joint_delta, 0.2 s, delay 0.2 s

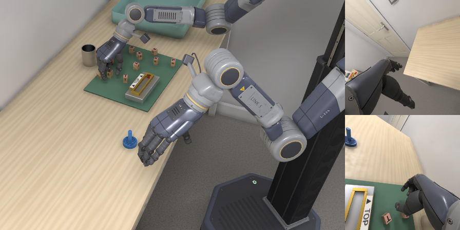R joints 71 42 -58 68 55 -62 -36, 523 -442 63, 0 0 -100, 97 22 0, 22, tips 15 21 124, 16 72 125, 6 43 74, -10 40 66, -21 39 60. L joints -7 46 -6 91 -3 -100 11, 583 119 272, 0 0 -100, -100 0 0, 96, tips 15 12 123, 21 -106 124, 4 -106 125, -13 -107 122, -28 -104 102. Torso joints 651. Base. Camera 900 698 985, -36 -64 -68, -90 44 7

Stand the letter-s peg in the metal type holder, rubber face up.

R487523514456530500461494t500507499i500495499m500500499r500500499l500500499 L500500500499500500500500 B500500500
